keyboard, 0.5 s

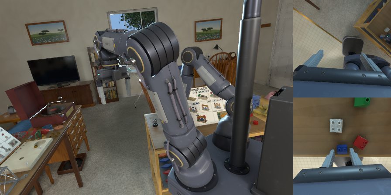R 169 618 901, 0 100 0, 97 0 23, 43. L -147 199 622, 0 100 0, 77 0 63, 110. Base. Camera 661, -4 33 94, 99 11 0

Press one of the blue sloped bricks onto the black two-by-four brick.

R> d1 f14 x40
